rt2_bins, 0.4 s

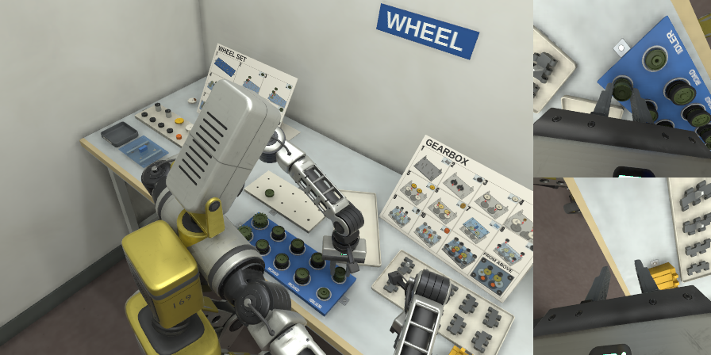R 312 -413 121, 0 0 -100, 100 5 0, 44. L 362 -159 49, 2 -2 -100, -72 69 -3, 31. Base. Camera -215 -588 1045, 44 59 -68, 80 -60 0

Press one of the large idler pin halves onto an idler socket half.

0 128 128 128 128 128 128 154 128 128 116 128 128 128 255 128 128 128
